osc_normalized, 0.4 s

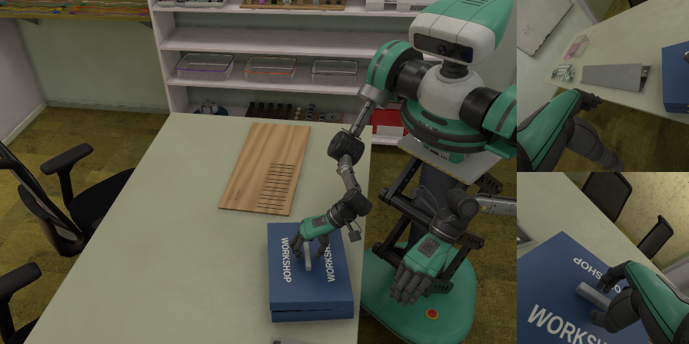R 589 -16 107, 12 -9 -99, 79 -59 15, 38, tips 15 19 124, 24 72 126, 7 72 126, -10 40 62, -22 40 55. L 547 295 245, 1 0 -100, -100 0 -1, 96, tips 15 12 123, 21 -106 124, 4 -106 125, -13 -107 122, -28 -104 102. Base. Camera 1240 694 1196, -45 -64 -63, -79 61 -6

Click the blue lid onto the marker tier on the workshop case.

[0.007, -0.067, 0.389, 0.000, 0.000, 0.000, -0.46, -0.002, -0.037, 0.004, -0.002, 0.074, 0.000, 0.000, 0.078, -0.001, 0.001, -0.001, 0.014, 0.007, -0.010, 0.022, 0.000, 0.000, 0.000, 0.000, 0.000, 0.000, -1.00, 0.000, 0.000, 0.000, 0.000, 0.000, 0.000, 0.000, 0.000, 0.000, 0.000, 0.000, 0.000, 0.000, 0.000, 0.000, 0.000, 0.000, 0.000]
